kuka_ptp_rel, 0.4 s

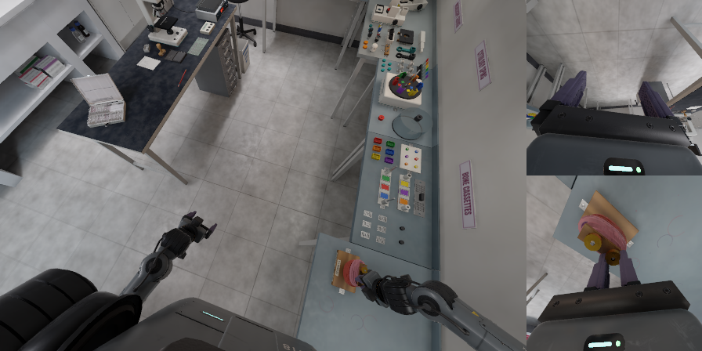R joints 55 80 -110 121 -41 -30 -22, 213 -381 183, 0 0 -100, -65 -76 0, 22. L joints -52 14 0 128 0 -50 1, 230 292 183, 44 5 -90, 19 97 15, 94. Torso joints 657. Base. Camera 213 18 984, 34 11 -93, 32 -95 0

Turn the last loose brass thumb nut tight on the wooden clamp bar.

R: PTP_REL {A1 -3.38, A2 -0.53, A3 4.38, A4 -0.30, A5 -1.11, A6 -0.25, A7 44.45}
R: GRIP(37.2)
